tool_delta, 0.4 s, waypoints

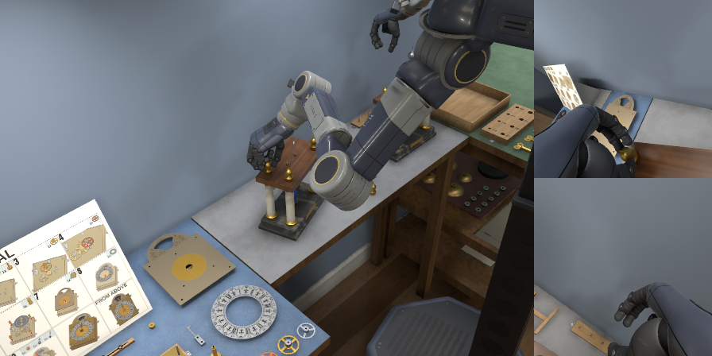R 300 755 1507, 0 100 1, -68 0 73, 28, tips 15 25 125, 24 68 125, 6 68 125, -10 40 66, -21 39 59. L -55 850 1092, 0 100 -1, 99 0 12, 17, tips 15 -32 124, 23 -64 125, 6 -62 125, -10 -40 66, -22 -39 59. Base. Camera 1889, -4 63 77, 100 7 0

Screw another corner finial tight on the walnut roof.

R501499500500500500501t500500500i500500500m500500500r500500500l500500500 L498500500500500590483t501486496i499507498m500507497r500500495l501500497 B500500500
